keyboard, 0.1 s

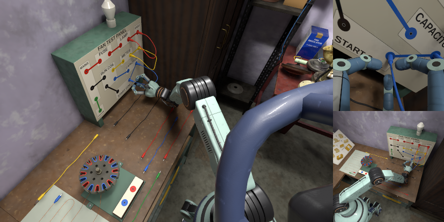R -142 723 793, -88 4 48, 47 -13 87, 26, tips 0 -21 133, 18 11 132, -18 10 132. Base. Camera 852, 4 77 63, 100 -5 0

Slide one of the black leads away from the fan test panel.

> d12 f1 s13 k2 l1
